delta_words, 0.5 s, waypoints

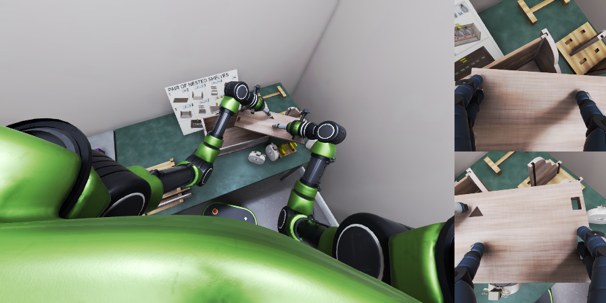R 301 628 407, 9 85 51, 96 6 -27, 126, tips 0 -72 145, 12 71 147, -12 71 147. L 147 629 525, 21 89 40, 94 -7 -33, 126, tips 0 72 146, 12 -71 146, -12 -71 148. Base. Camera 861, 0 91 42, 100 0 0

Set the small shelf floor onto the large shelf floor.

R right 2 near 1 tipright 1t500500500m500523489 L left 4 away 2 tipleft 1 close 1t500500500i500500500m500479488 B481511492
